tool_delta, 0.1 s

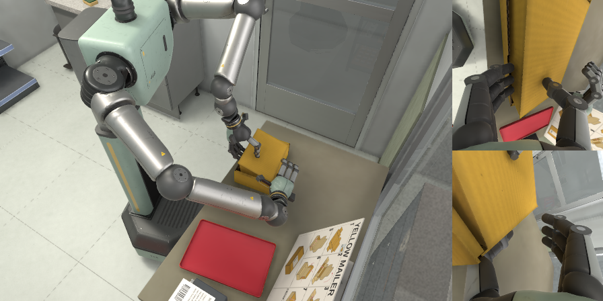R 188 1019 749, 24 26 94, 44 -89 14, 49, tips 0 -35 145, 23 32 146, 0 32 147, -23 33 146. L 60 995 814, 36 92 -17, 83 -40 -39, 48, tips 0 35 145, 23 -31 146, 0 -31 147, -23 -31 147. Base. Camera 1934, -2 77 64, 100 3 0

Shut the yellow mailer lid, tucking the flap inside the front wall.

R500500500500500500484t500509500i500491500m500491500r500491500 L501499498514500501511t500504499i500492500m500492500r500492500 B500500500
